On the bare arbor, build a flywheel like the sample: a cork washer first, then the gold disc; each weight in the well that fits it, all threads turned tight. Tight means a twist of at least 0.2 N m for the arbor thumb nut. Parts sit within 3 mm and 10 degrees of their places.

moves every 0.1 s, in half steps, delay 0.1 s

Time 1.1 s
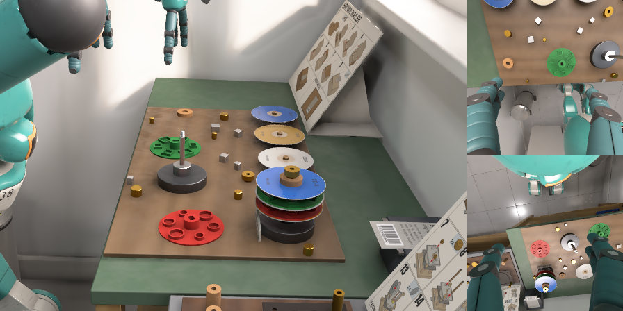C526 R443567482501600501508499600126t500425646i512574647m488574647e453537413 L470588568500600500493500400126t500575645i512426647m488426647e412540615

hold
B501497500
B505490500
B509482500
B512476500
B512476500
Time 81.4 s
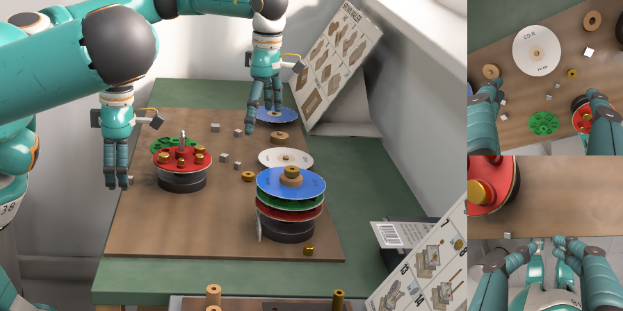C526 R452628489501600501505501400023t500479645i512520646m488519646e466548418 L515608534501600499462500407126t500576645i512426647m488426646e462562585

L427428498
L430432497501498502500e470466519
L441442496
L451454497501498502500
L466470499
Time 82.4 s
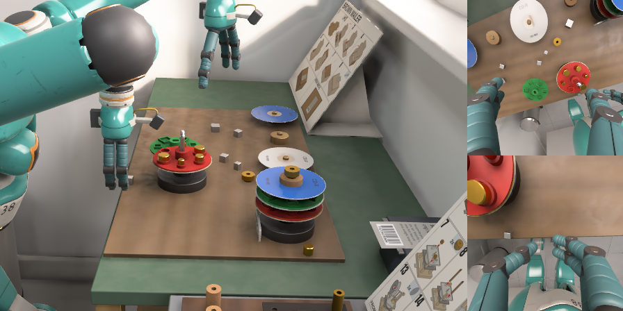C526 R452628489501600501505501400023t500479645i512520646m488519646e466548418 L495589533500600499465499406126t500576645i512426647m488426646e454553591

L501500516500502500500
L500498535500506500500
L497496563500510500500
L497494584500516500500
L498492601500518500500
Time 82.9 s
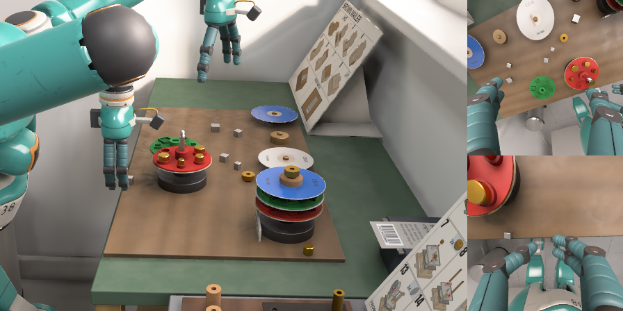C526 R452628489501600501505501400023t500479645i512520646m488519646e466548418 L495588545500600499458499409126t500576645i512426647m488426646e447555597

L496492609500518500500
L497496611500520500500
L497500611500520500500
L496504609502520499500
L497508605502520499500
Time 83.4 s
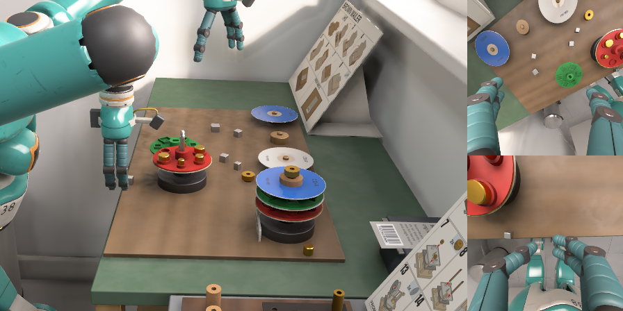C526 R452628489501600501505501400023t500479645i512520646m488519646e466548418 L494587575500600499442499418126t500576645i512426647m488426646e432557607

L497508592502516499500
L496506574500514500500
L498504551500510500500
L501504531502506499500
L500502515
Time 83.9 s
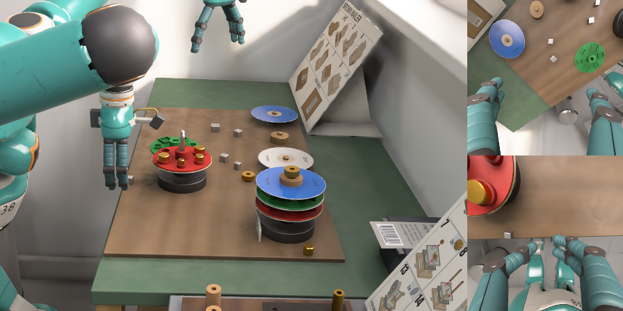C526 R452628489501600501505501400023t500479645i512520646m488519646e466548418 L493589592500600499434499425126t500576645i512426647m488426646e426558610

L499500504
hold
hold
L515506500500498500500
L532516501500494500500
L554528501500490500500e541502484
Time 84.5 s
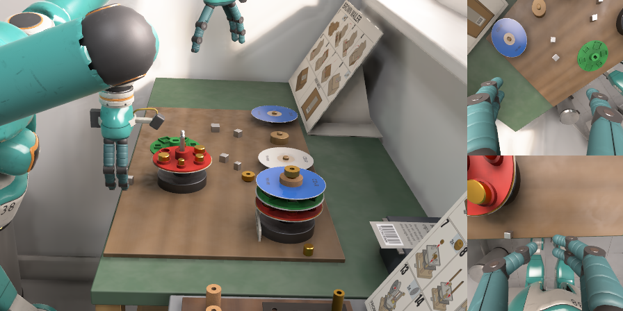C526 R452628489501600501505501400023t500479645i512520646m488519646e466548418 L495590593501600500434500425126t500576645i512426647m488426646e428558609

L569538501500488500500
L567540502500488500500
L557542502500490500500
L540532501500494500500
L525520501502496499500
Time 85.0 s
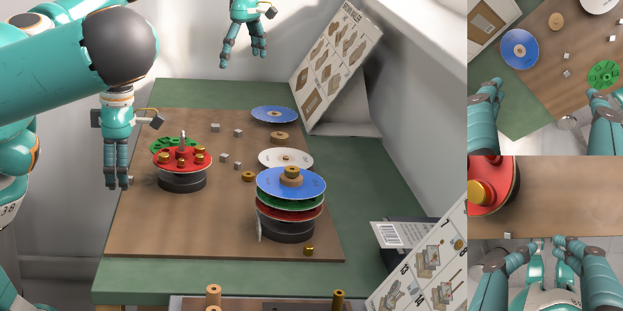C526 R452628489501600501505501400023t500479645i512520646m488519646e466548418 L510599594500600499442499419126t500576645i512426647m488426646e439560604

L513510501
hold
hold
hold
R513494496500498500500t500492500i500508500m500509500
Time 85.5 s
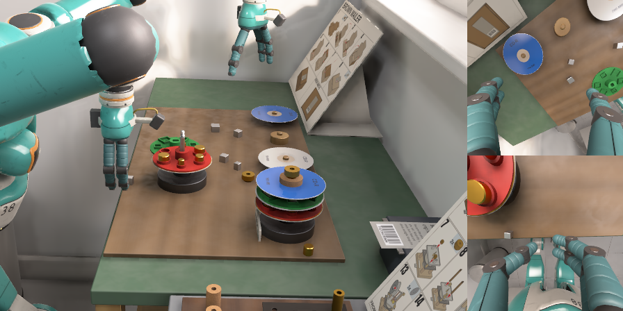C526 R452628489501600501505501400023t500479645i512520646m488519646e466548418 L513602594500600500443500418126t500576645i512426647m488426646e441561603

R531484493
R555472488500498500500
R572464483500496500500
R588456479500496500500
R596454479500496500500e495494476
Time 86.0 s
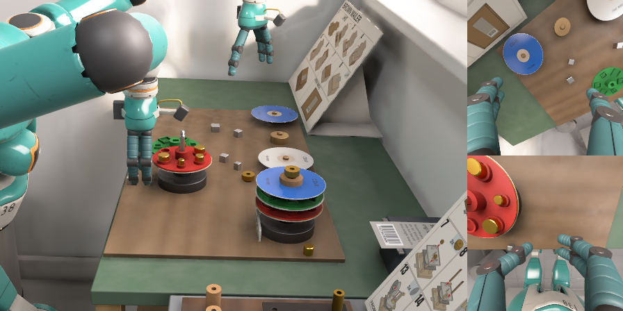C526 R465622486501600501508501400039t500472645i512527646m488527646e466548413 L513602594500600500443500418126t500576645i512426647m488426646e441561603

R598452478500494500500
R600452478
R600456478499496498500
R602460479499494498500
R600462480500494500500
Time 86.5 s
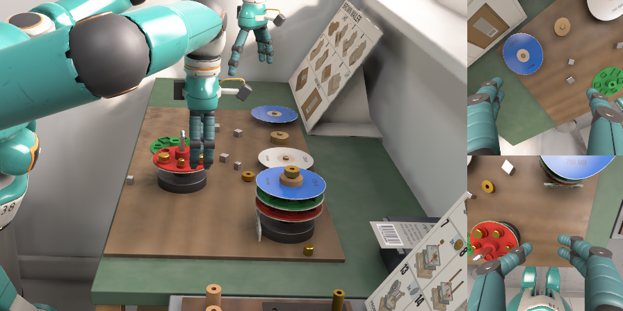C526 R492609479501600500512500401039t500471645i512528646m488528646e465548409 L513602594500600500443500418126t500576645i512426647m488426646e441560603

R596466479500496500500
R586470480499496498500
R570476484499496498500
R547482491
R529488494499498498500
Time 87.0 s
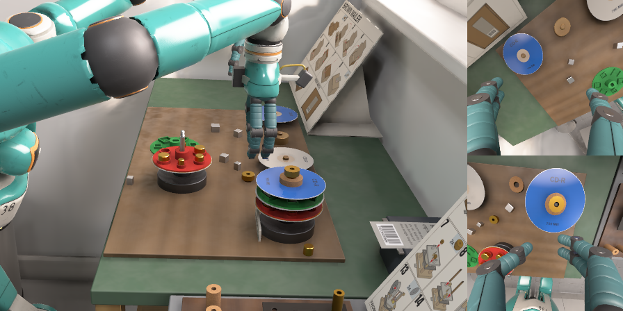C526 R515601474500600500516500401039t500471645i512528646m488528646e467551417 L513602594500600500443500418126t500576645i512426647m488426646e441560603

R514494498
hold
R500500500
hold
R498500501t500503500i500496500m500497500 L501500498
R485506500t500504500i500495500m500496500 L504504486
R469512501e495490476 L510510470500498500500
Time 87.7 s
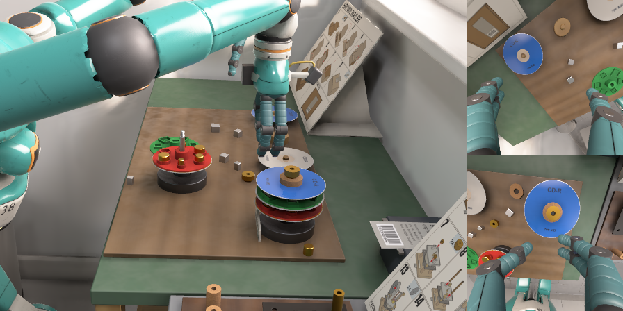C526 R517600473501600500516500401037t500473645i512526646m488527646e467551417 L513602594500600500443500418126t500576645i512426647m488426646e442561603

R444520501t500504500i500495500m500496500 L517520449500496500500
R423526501t500504500i500496500m500496500 L523526429500496500500
R407534502t500504500m500496500 L530532415499494498500
R401536501t500501500i500499500m500499500 L532534408499494498500
R397538503t500504499i500496499m500497499 L533538405500494500500
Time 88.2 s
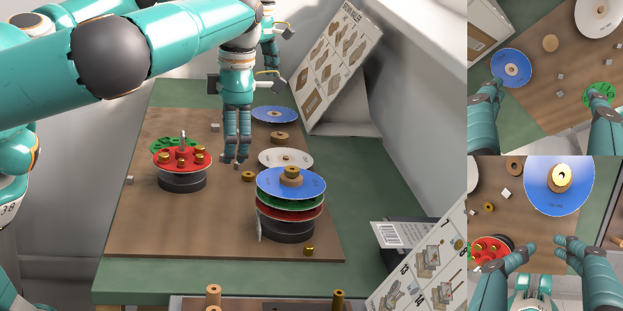C526 R501606474501600500516500401026t500478645i512520646m488521646e465549408 L518607579500600500446500416126t500576645i512426647m488426646e448562599

R397542503t500500501i500499500m500500501e491494476 L533540405500494500500e551510460
R401546501t500503499i500497499m500498499e493494483 L533544405500494500500
R402548501t500499501i500501501m500500501 L530544408500494500500
R404548500 L529548413498494501500
R409548501m500500501 L530546416498494499500
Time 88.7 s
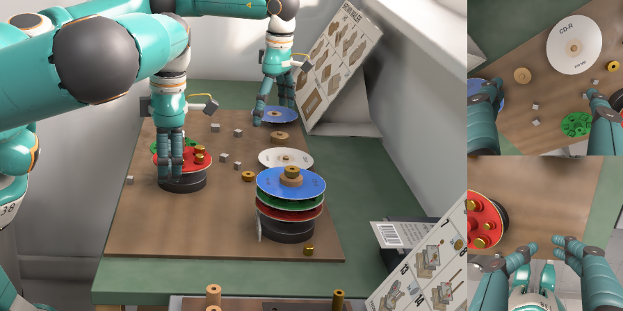C526 R474618475501600500516500401021t500480645i512518646m488520646e463548402 L527618553500600501451500413126t500576645i512426647m488426646e461566587

R420542502 L525540428
R436534502 L521530442499498498500
R456522500e502498514 L514522461500498500500
R473514499 L507514475500498500500
R488506501 L505506488
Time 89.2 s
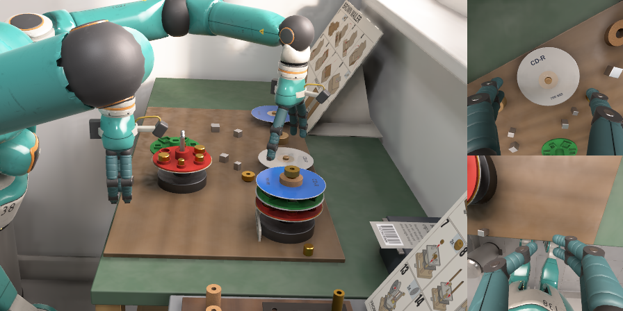C526 R454628475501600500517500401023t500479646i512520647m488520647e465549404 L533628536500600500454500411126t500576645i512426647m488426646e470571576

hold
hold
hold
L500488500500492500500
L500472500500482500500
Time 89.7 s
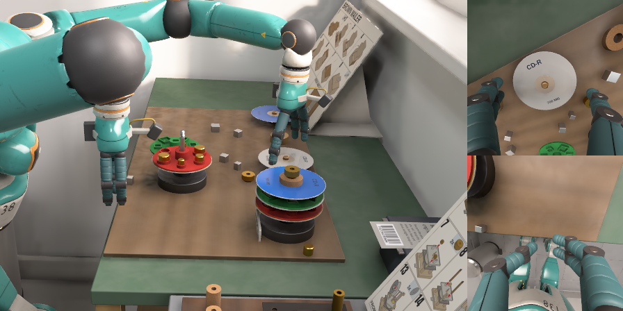C526 R453629475501600501517500401023t500479646i512520647m488520647e465549405 L534629534500600500455500411126t500576645i512426647m488426646e471572575

L502452499500468500500
L504436501500458500500
L504426501500452500500
L504422501500448500500
L504430499500454500500
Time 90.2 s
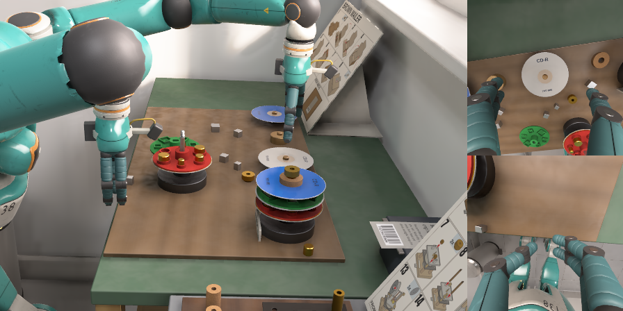C526 R453629475501600501517500401023t500479646i512520647m488520647e465549405 L535611534500600499493499400126t500576645i512426647m488426646e471564572

L504444499500462500500
L502462499500474500500
L501476502500484500500
L501488502500492500500
hold
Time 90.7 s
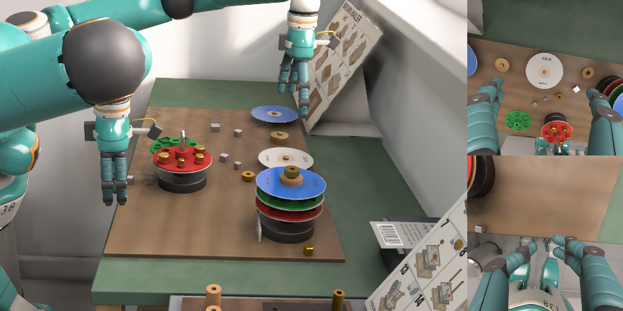C526 R453629475501600501517500401023t500479646i512520647m488520647e465549405 L535601535501600499516499401126t500576645i512426647m488426646e471560570

hold
R501498516500504500500 L499512498500508500500
R500498535500510500500 L498526499500516500500
R501496562500518500500 L498544501500528500500
R503494584500526500500 L497560503500538500500e498520515
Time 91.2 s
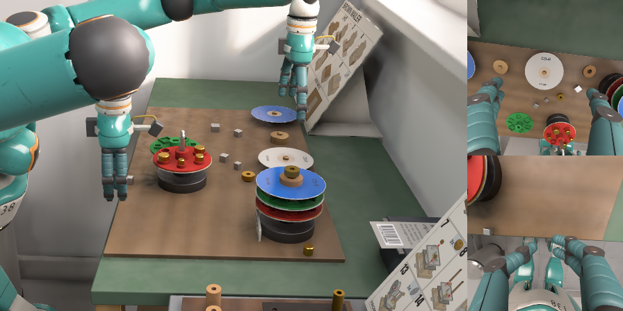C526 R453628480501600501512500401023t500479646i512520647m488520647e465549408 L535605534501600499508499400126t500576645i512426647m488426646e471561570

R502492601500532500500 L496574501500544500500
R502494610500534500500 L496578499500542500500
R503500612500534500500e487500606 L496572499500536500500
R504506607500534500500 L496560501500528500500
R501506591501530498500 L498540501500520500500
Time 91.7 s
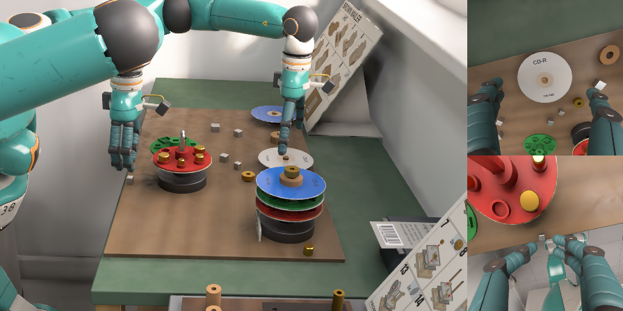C526 R454627511500600499479500402023t500479646i512520647m488520647e464549440 L534625534500600500470500405126t500576645i512426647m488426646e471570575

R501506575501522498500 L500524500500512500500
R502504551502516499500 L499512498
R501502531502510499500
R500500515
hold
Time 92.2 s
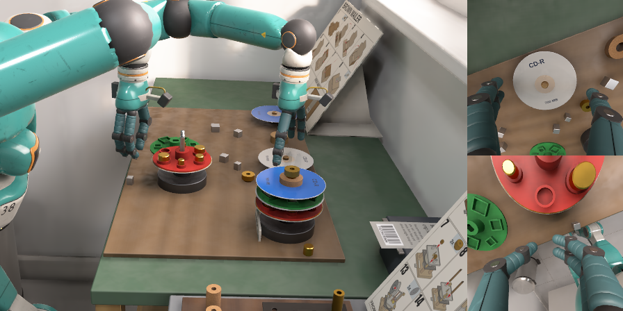C526 R454628524501600500466500406023t500479646i512520647m488520647e461552451 L534629534500600500465500406126t500576645i512426647m488426646e471572575

R502500499500500500500
hold
R500500500500502500500t500496500i500504500m500504500
R501492496500506500500t500492500i500508500m500508500
R502482491500512500500
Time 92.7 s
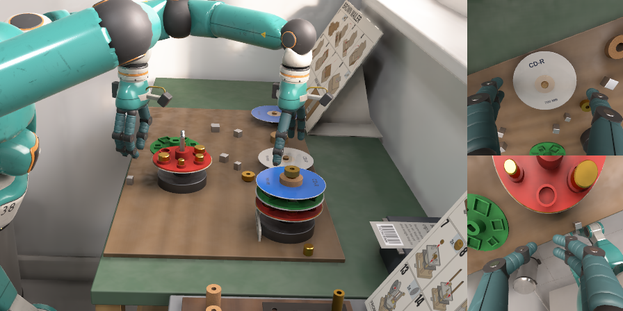C526 R454628523501600500464500407029t500476646i512522647m488523647e461551451 L534629534500600500465500406126t500576645i512426647m488426646e471572575

R502466485500522500500
R503452480500532500500
R504442476500540500500
R504436472500546500500
R504434472500546500500
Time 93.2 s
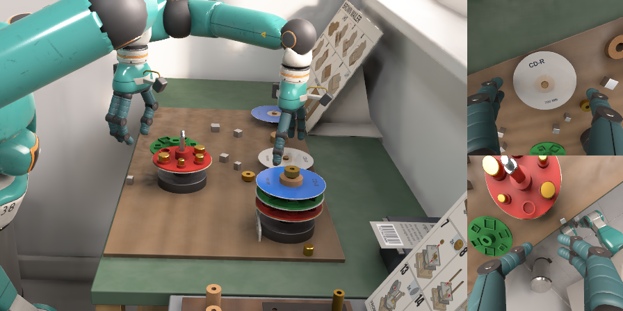C526 R455615518501600500437501422039t500471646i512527647m488527647e459542444 L534629534500600500465500406126t500576645i512426647m488426646e471572575

R505438474500542500500
R504450478500536500500
R503460482498528501500
R501472489498518501500
R502482493500512500500
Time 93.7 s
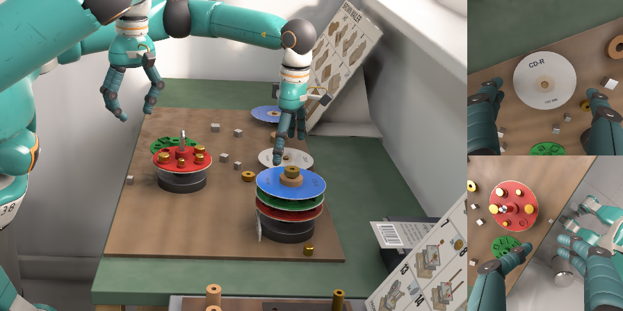C526 R456602512501600500417501444039t500471646i512527647m488528647e456534438 L534629534500600500465500406126t500576645i512426647m488426646e471572575

hold
hold
hold
R514498492e500496492
R530496481
